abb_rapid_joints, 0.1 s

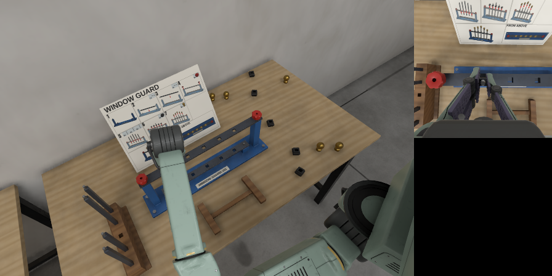R joints -71 95 69 108 87 84 162, 756 107 211, 40 -14 -91, -34 -94 0, 11. Torso joints 595. Base. Camera 350 318 874, 43 -42 -80, -78 -62 -9
MoveAbsJ [-71.3,94.6,69.3,107.5,87.0,84.4,161.7], vmax, fine, tool0;
g_MoveTo 11.5;
Set_torso [595.1];
Set_base [0.0,0.0,0.0];

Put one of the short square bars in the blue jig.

MoveAbsJ [-71.1,94.7,69.4,107.2,86.7,84.7,161.8], vmax, fine, tool0;
g_MoveTo 26.7;
Set_base [-0.3,-0.1,0.0];
